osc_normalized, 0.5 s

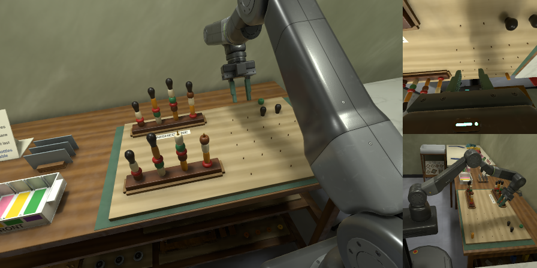R 648 -48 145, -50 6 -86, -10 -100 -1, 40. Base. Camera 16 243 533, 77 -16 -61, -27 -96 -9

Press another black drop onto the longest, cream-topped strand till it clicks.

[0.229, -0.627, -0.260, 0.000, -0.008, 0.012, 0.27, 0.000, 0.000, 0.000]
